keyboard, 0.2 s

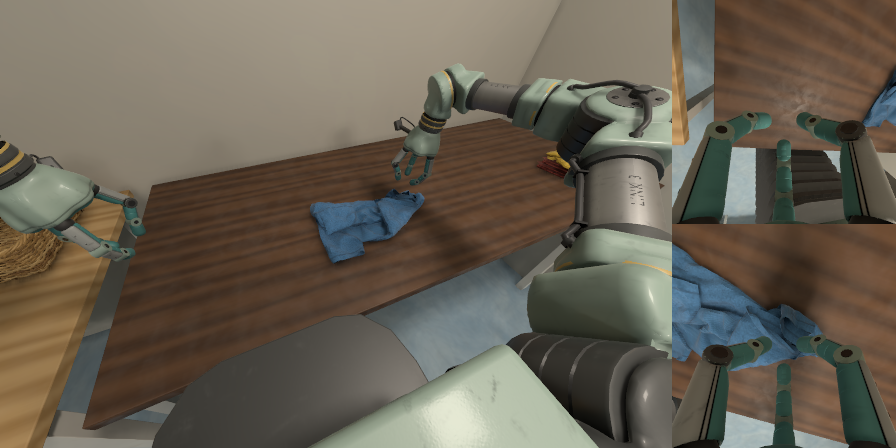R 212 374 575, -14 99 8, 98 12 16, 33, tips 0 -25 147, 21 13 146, -21 12 147. L -365 295 250, 16 98 14, 38 -20 90, 34, tips 0 25 147, 21 -13 147, -21 -13 147. Base. Head -22 45. Camera 1286, 0 71 71, 100 0 0

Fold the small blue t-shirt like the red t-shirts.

R> a12 r4 s4 q7 L> x1
